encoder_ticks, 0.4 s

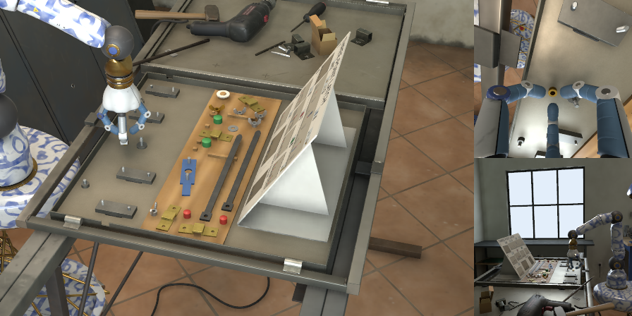R joints 5 -4 13 121 1 63 18, 373 48 922, -1 0 -100, 98 -18 -1, 26, tips 0 -21 133, 18 10 133, -18 11 133. Torso joints 393. Base. Camera 1014 -1362 2024, -20 77 -61, 97 26 1
2103,2005,2195,3428,2060,2761,2250,26,0,-21,133,18,10,133,-18,11,133,393,0,0,2048

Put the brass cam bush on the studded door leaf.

2106,2004,2191,3428,2058,2763,2243,25,0,-21,133,18,11,133,-18,10,133,393,0,0,2048
